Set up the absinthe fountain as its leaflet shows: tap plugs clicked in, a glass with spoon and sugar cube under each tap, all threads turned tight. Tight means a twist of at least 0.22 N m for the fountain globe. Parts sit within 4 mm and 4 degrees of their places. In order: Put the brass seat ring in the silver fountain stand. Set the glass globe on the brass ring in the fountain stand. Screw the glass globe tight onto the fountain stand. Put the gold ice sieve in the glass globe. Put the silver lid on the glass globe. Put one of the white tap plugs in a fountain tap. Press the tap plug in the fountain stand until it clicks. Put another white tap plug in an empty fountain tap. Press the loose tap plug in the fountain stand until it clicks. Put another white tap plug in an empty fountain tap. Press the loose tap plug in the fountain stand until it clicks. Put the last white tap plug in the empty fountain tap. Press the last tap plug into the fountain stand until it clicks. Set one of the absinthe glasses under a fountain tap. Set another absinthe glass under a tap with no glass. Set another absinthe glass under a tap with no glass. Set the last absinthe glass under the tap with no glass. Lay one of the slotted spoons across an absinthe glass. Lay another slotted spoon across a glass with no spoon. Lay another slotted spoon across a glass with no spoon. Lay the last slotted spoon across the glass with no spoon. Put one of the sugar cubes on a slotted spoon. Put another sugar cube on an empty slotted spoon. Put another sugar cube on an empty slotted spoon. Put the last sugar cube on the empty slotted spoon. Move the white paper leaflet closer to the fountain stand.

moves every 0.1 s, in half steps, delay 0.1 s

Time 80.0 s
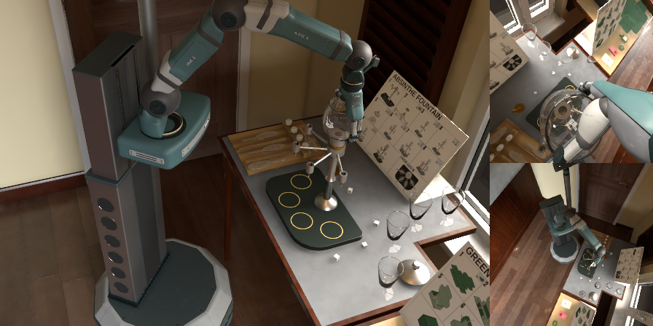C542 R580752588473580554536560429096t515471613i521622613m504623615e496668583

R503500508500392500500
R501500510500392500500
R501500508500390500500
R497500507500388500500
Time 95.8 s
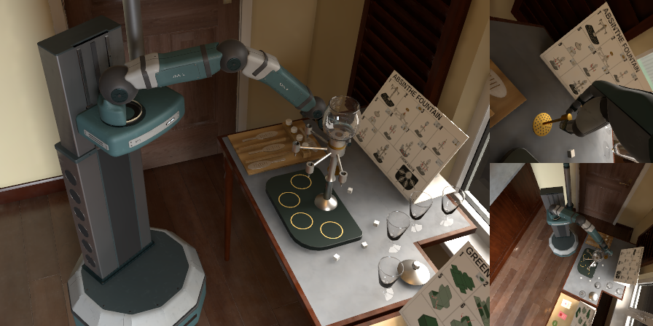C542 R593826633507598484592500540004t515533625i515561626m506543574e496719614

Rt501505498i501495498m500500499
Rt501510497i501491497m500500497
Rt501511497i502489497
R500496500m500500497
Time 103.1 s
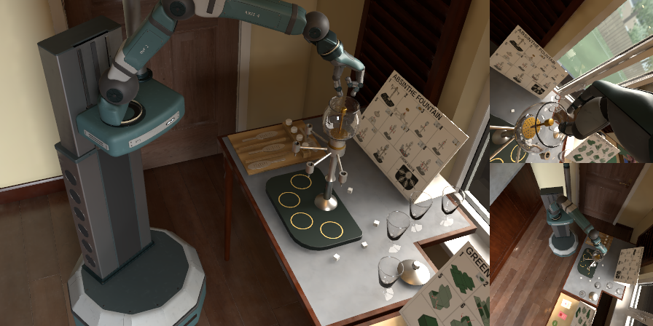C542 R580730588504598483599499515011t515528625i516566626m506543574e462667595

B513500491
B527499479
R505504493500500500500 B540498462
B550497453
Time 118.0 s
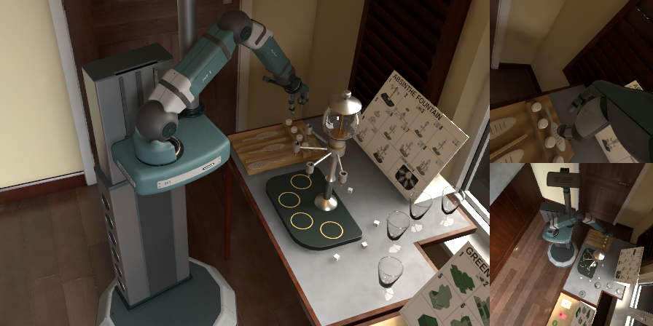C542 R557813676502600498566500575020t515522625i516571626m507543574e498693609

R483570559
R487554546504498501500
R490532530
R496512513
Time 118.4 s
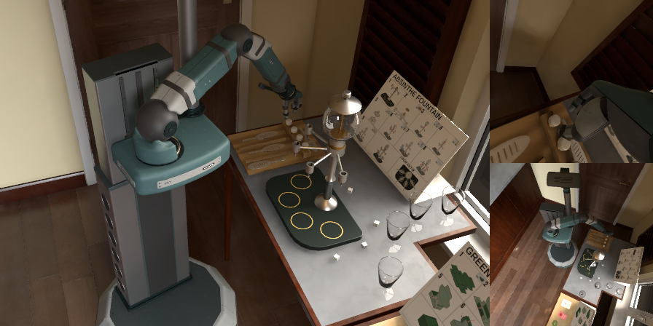C542 R554827688500600500565500576020t515522625i516571626m507543574e499708618

R498502502500500500500
hold
hold
R500508500t500497500i500503500
R500518500
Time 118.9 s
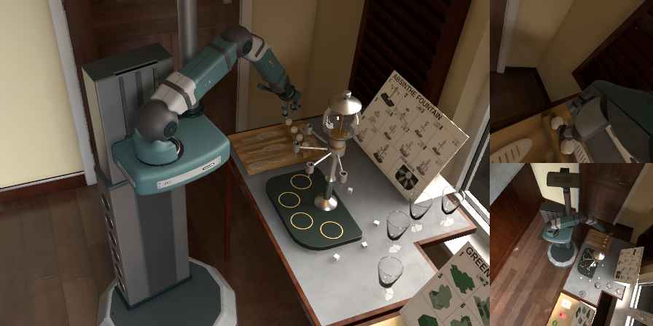C542 R553828689500600500565500576020t515522625i516571626m507543574e499710619

R500524500
R500528498
R500524498
R500520500
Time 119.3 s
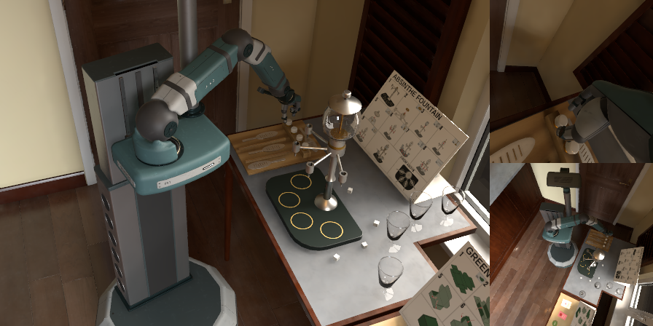C542 R553832689500600500565500576024t515520625i516574626m507543574e500714620

R500514500
R498510500
R498508500
R500506500
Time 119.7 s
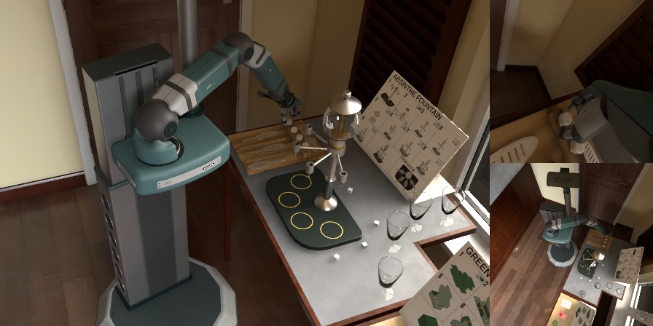C542 R553836689500600500565500576024t515520625i516574626m507543574e500717620

hold
hold
hold
Rt500506500i500494500
hold
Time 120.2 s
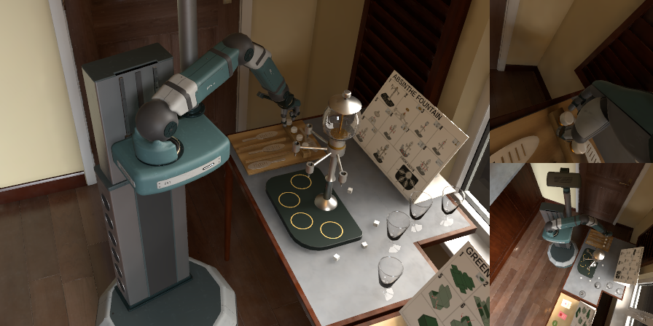C542 R553837689500600500565500576024t515520625i516574626m507543574e500717620

Rt500506500i500494500
Rt500505500i500494500
Rt500505500i500494500
Rt500505500i500494500
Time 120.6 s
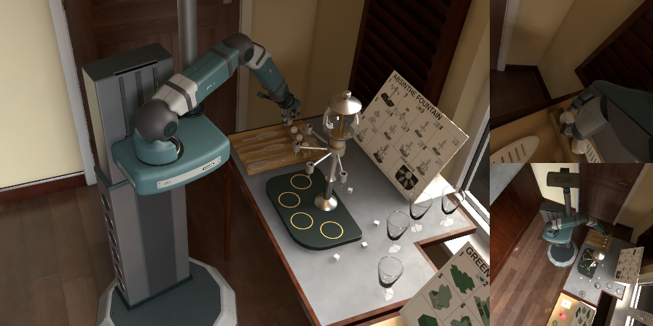C542 R553837689500600500565500576013t515527625i516566626m507543574e500717620

Rt500500499i500497500
Rt500505498i500493498m500500499
Rt500510497i501489496m500500497
Rt501514496i502486495
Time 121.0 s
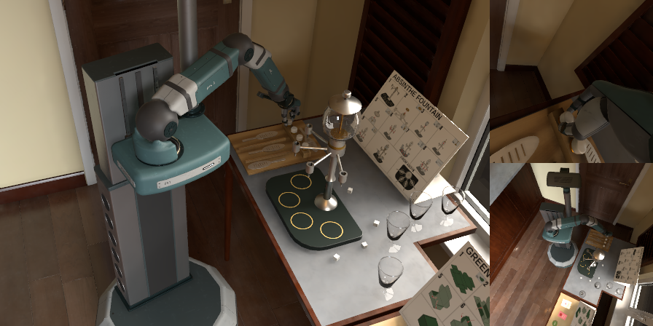C542 R553837689500600500565500576010t515528624i515563626m507543574e500717620

R500488498i502488496m500500497
R500470498t501514496m500500497
R497458496m500500497
R497458492m500500497
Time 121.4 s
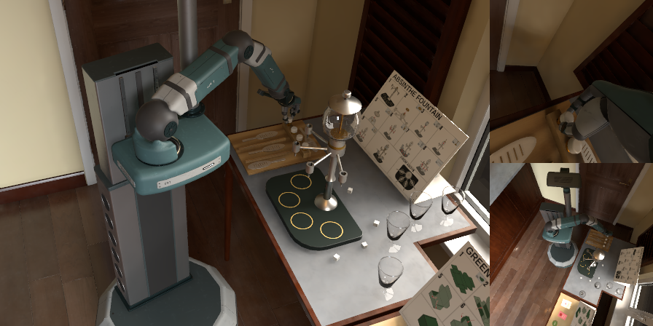C542 R553833689500600500565500576009t515529624i515562625m507543570e500715620

R494456477500502500500
R491452455500504500500t501513497m500500497
R486446431500506500500
R480442410500508500500m500500497
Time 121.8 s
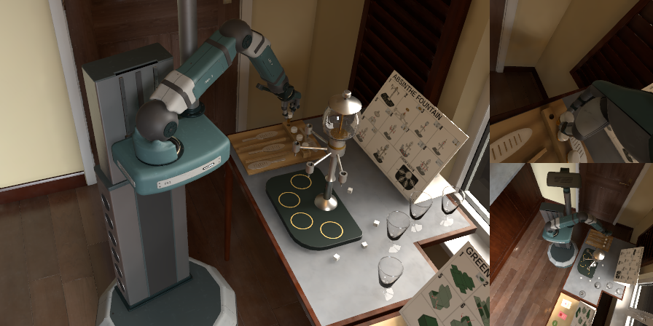C542 R552822681500600500566499575009t515529624i515563625m507543566e498704616

R478442394498510502500
R477442386498512502500
R476442382498514502500m500501498
R478442380498514500500
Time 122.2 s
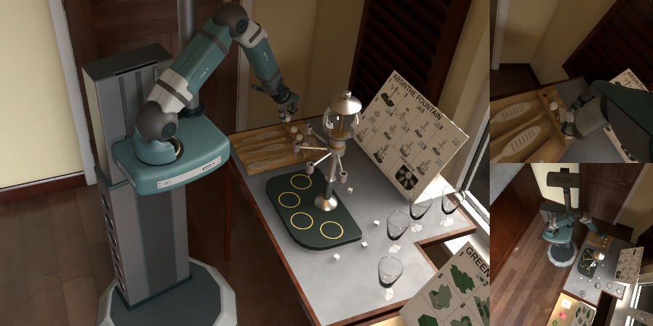C542 R547810658500600500572499569009t515529624i515563625m507543564e495685604

R478442382498516500500
R480440382498518502500
R482436383498518502500
R482432383498520500500
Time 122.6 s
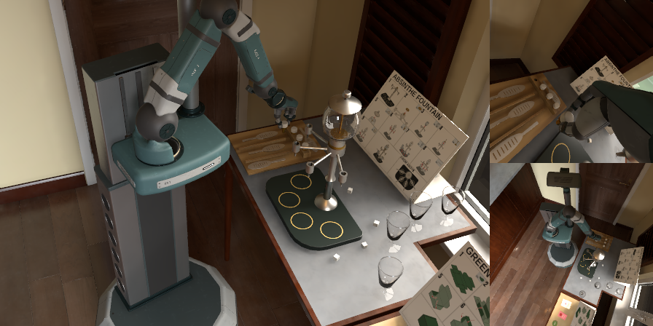C542 R543797633500600501580500559010t515529624i515563625m507544563e487669589

R485430385498520500500
R487426387498522502500
R493424388498524502500
R501422387498526502500
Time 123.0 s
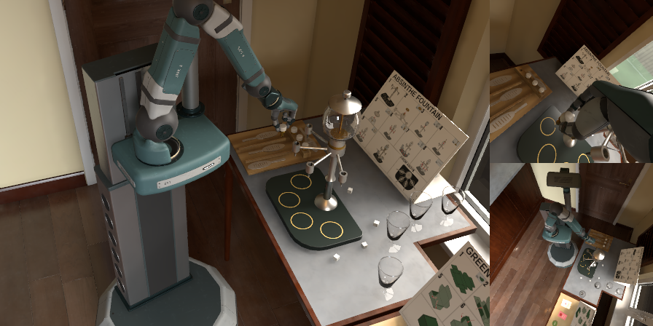C542 R539781610500600501589500545010t515529624i515563625m507544563e472657571

R510426389498528500500
R520432394498528500500
R532444402498528500500
R543456411498526500500
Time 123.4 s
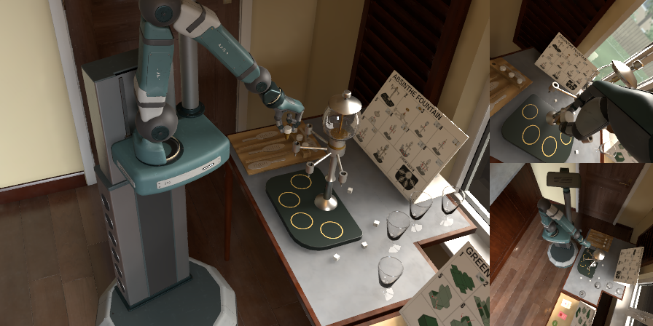C542 R542765588500600501596500526010t515529624i515563625m507544563e454653560

R554470417498524500500
R563482422498522500500
R576494426498520500500
R588506428498518500500
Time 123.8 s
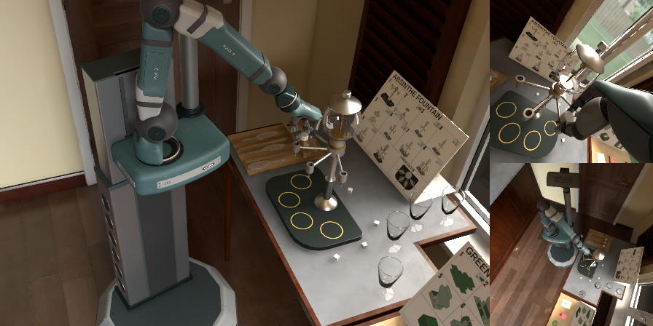C542 R554760572500600501600500509010t515529624i515563625m507544563e455653558

R597518433498516500500
R596528441498512498500
R584530451500510498500
R567526464
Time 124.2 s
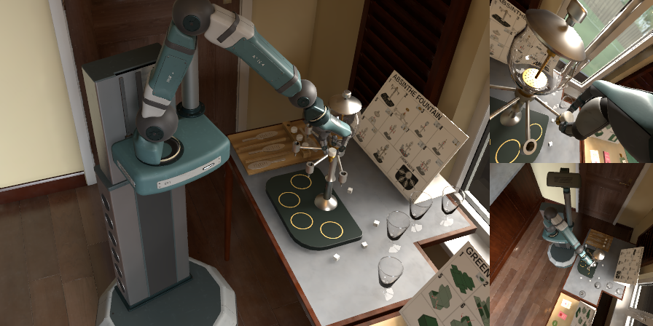C542 R574764560499600500600501499010t515529624i515563625m507544563e473656557

R543516477499504496500
R519508489
R505500495500500498500
hold
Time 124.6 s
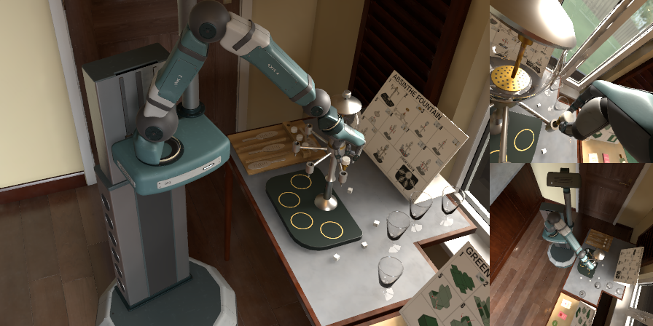C542 R581767557500600500600500496010t515529624i515563625m507544563e483660556

hold
R500510500
R500518500
R502524500
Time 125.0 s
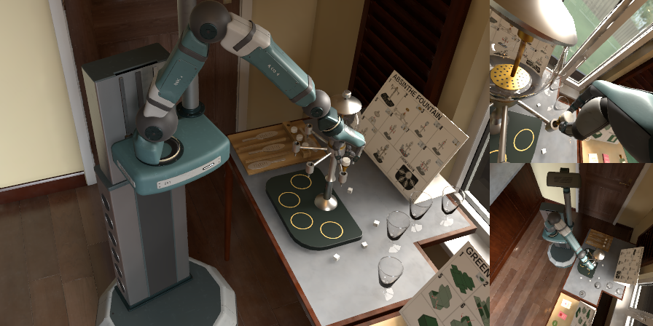C542 R581769556500600500600500496010t515529624i515563625m507544563e483661556

R502524498
R500522498
R498516500
R500512500
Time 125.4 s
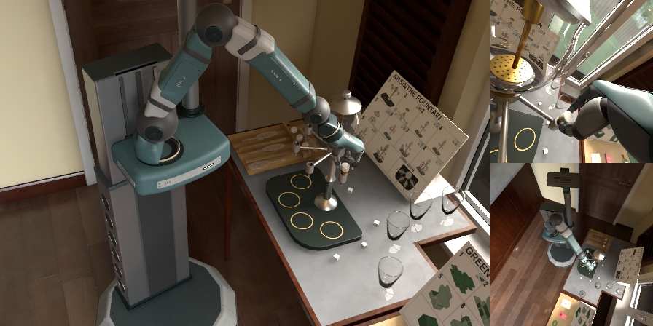C542 R582774556500600500600500496010t515529624i515563625m507544563e487662556

R500508500
R500504500
hold
hold
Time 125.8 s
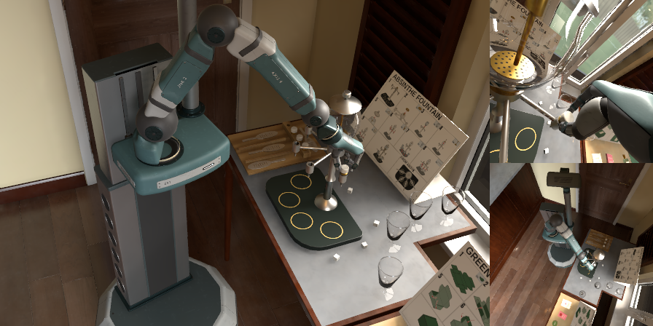C542 R582775556500600500600500496010t515529624i515563625m507544563e488663556

Rt501510497i501491497
Rt500503499i500497499
Rt500499500i500501500
Rt500497500i500503500
Rt500495500i500505500
Rt500493500i500508500m500500504
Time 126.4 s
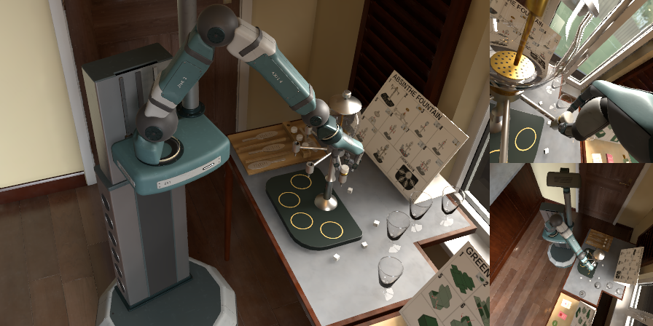C542 R582775556500600500600500496014t515526624i515565625m507544563e488663556

Rt500496500m500498507
Rm499499509
Ri500501500
R500492500m500501505
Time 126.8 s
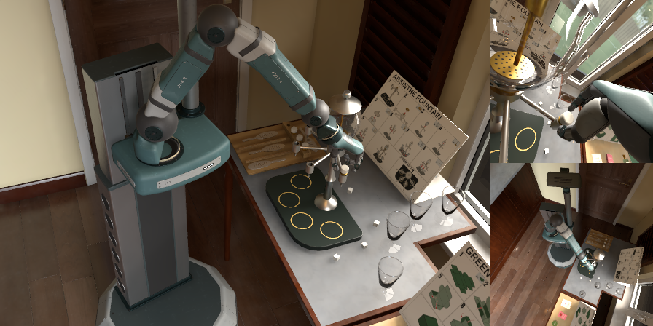C542 R582775556500600500600500496021t515521624i515572625m506543571e488663556

R500484500m500500502
R496478501m500500502
R492478499
R484484500
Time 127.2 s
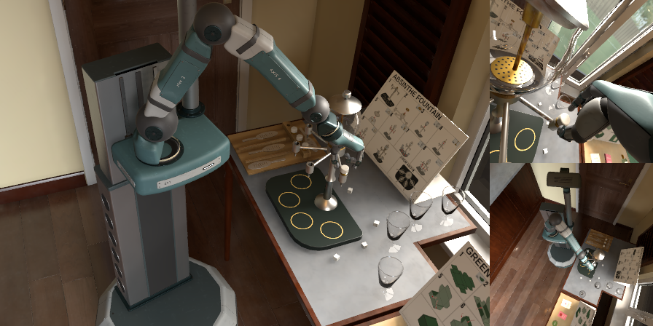C542 R581772556500600500600500496021t515521624i515572625m506543574e486662556

R478490499
R476496500
R478502501
R486508500500500500500
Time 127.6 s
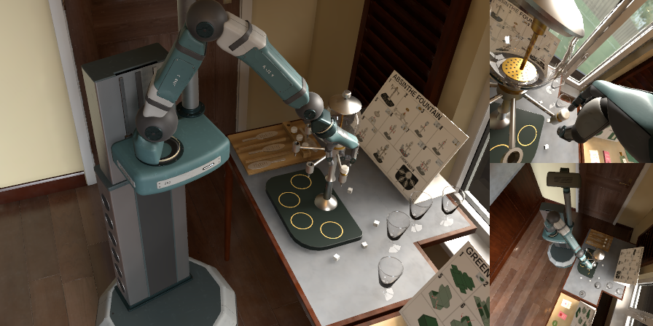C542 R577770556500600500600500496021t515521624i515572625m506543574e481660556

R494512499
R498518500
R498522500
R498528500
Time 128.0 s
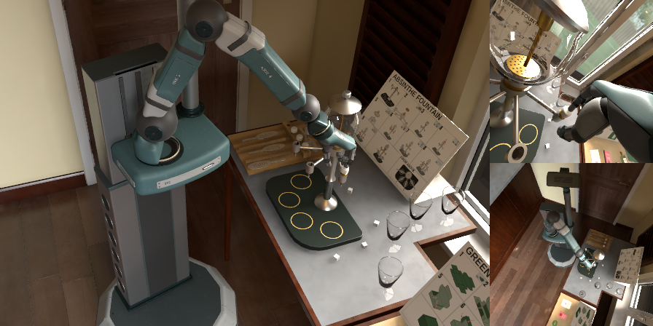C542 R576771556502600500600498496021t515521624i515572625m506543574e481660556

R496534499
R496534501
hold
Ri500503502
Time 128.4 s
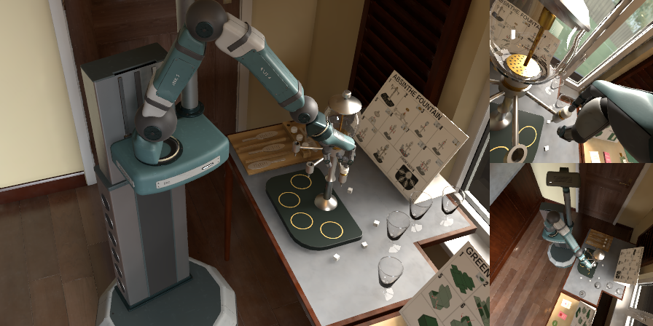C542 R576772556504600500600496496020t515521624i515570624m506543574e482660556

hold
R496530499t500498500i500506502
R496514499i501507502
R496496501i501508502
R496476501i501507502
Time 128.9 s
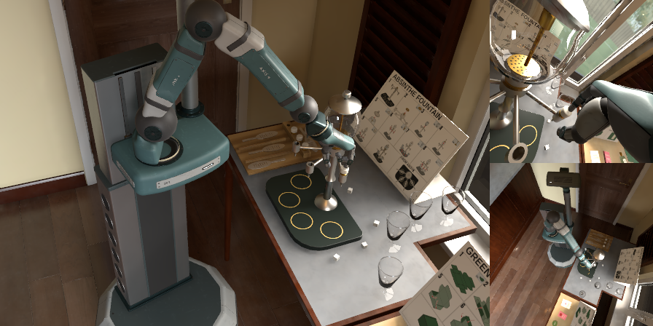C542 R575772556503600500600497496023t515520624i515572625m506543574e481660556

R496458503
R485456506500498502500i499498499
R472466512i499496499
R457474523500494500500
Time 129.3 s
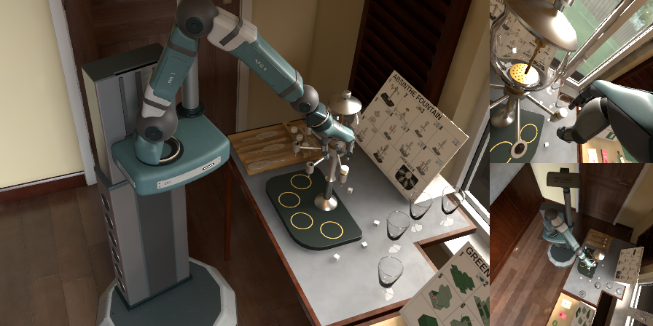C542 R573764557501600500600499497025t515519624i515576626m506543574e476657556

R441480535500492500500
R425488550500488502500
R417500563500484502500
R420510573500480502500
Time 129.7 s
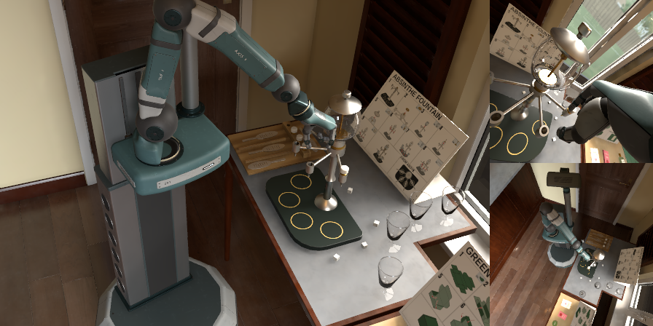C542 R559760566501600500600499504025t515519624i515575626m506543574e462654558

R427518580500478502500
R442524584500476502500
R456528586502476500500
R471536589502476500500
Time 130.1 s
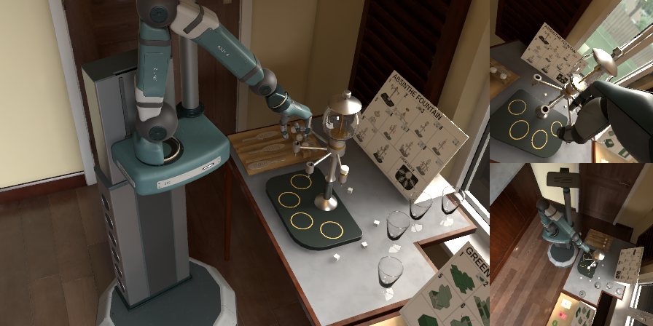C542 R544764581501600500598499521025t515519624i515575626m506543574e453652558

R482542594500476502500
R497554600500476502500
R508564606502476500500
R518574606502478500500
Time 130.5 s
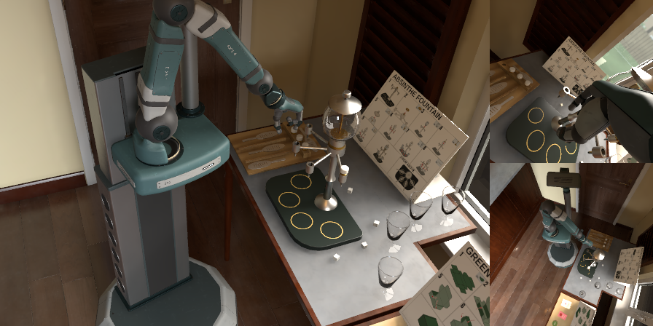C542 R542775600500600500592500539025t515519624i515575626m506543574e462654563

R526578603502480500500
R533582600502484500500
R539584595502486500500
R542588591502488500500
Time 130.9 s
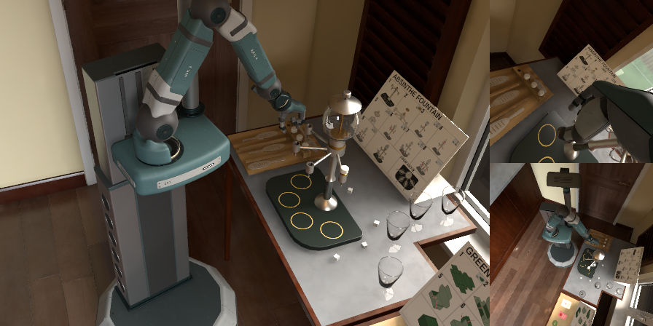C542 R548792621500600499586501551025t515519624i515575626m506543574e482663578

R543590586502490500500
R545590584502492500500
R546588580502492498500
R545582572502494498500
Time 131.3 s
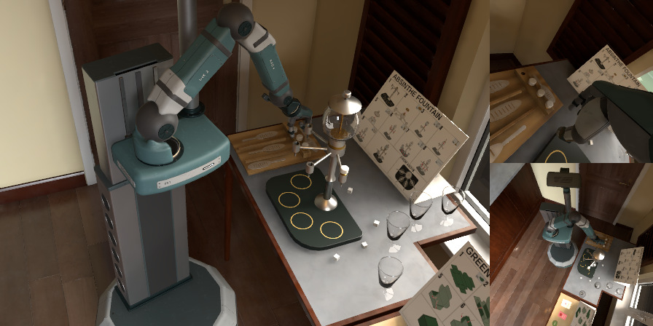C542 R558811640499600499582501557025t515519624i515575626m506543574e498680593

R542574562502496498500
R532560548502496498500
R523544535
R513524518
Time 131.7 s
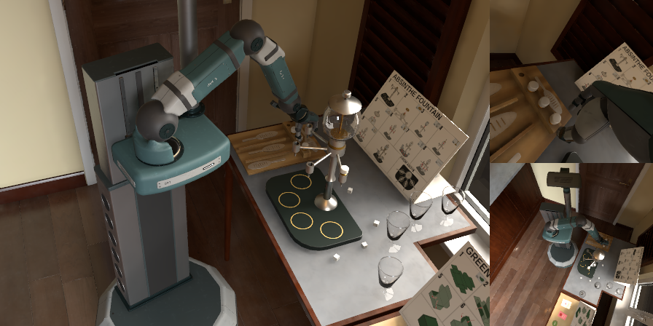C542 R566825652499600500580501560025t515519624i515575626m506543574e507697602

hold
R500502502
hold
hold
